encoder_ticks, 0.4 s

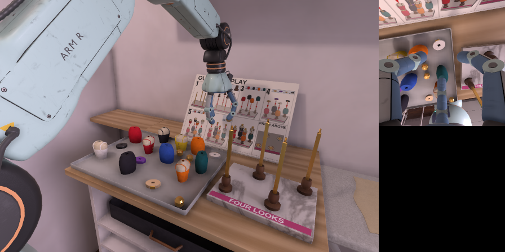R joints 23 33 73 -2 63 127, 550 -256 162, 5 -10 -99, -86 -52 1, 57, tips 0 -36 147, 32 18 147, -31 18 147. Torso joints 303. Base. Camera -143 -244 385, 93 11 -36, 13 -99 3
2313,2428,2879,2021,2768,3490,57,0,-36,147,32,18,147,-31,18,147,303,0,0,2048

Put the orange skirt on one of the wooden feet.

2265,2469,2896,2069,2733,3509,56,0,-36,147,32,19,147,-32,18,147,303,0,0,2048
